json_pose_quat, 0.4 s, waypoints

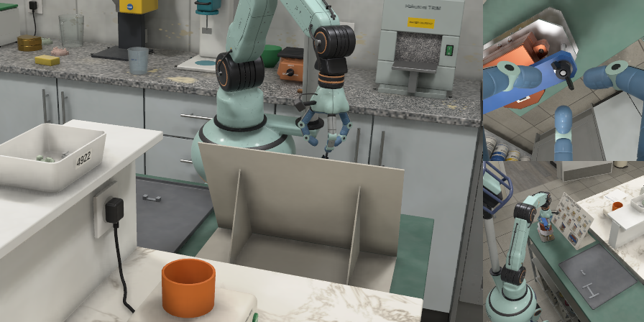R 387 350 193, 0 0 -100, -93 -36 0, 42, tips 0 -30 135, 24 14 135, -24 14 135. Base. Camera 1974 621 741, -90 -27 -35, -30 95 3
{"arm": {"position": [0.387, 0.350, 0.193], "rotation": [0.000, 0.823, -0.568, -0.002], "gripper": 0.042, "thumb": [0.000, -0.030, 0.135], "index": [0.024, 0.014, 0.135], "middle": [-0.024, 0.014, 0.135]}, "base": [0.000, 0.000, 0.000]}

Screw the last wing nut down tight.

{"arm": {"position": [0.387, 0.350, 0.187], "rotation": [0.000, 0.833, -0.554, -0.002], "gripper": 0.044, "thumb": [0.000, -0.030, 0.132], "index": [0.025, 0.014, 0.132], "middle": [-0.025, 0.015, 0.132]}, "base": [0.000, 0.001, 0.000]}
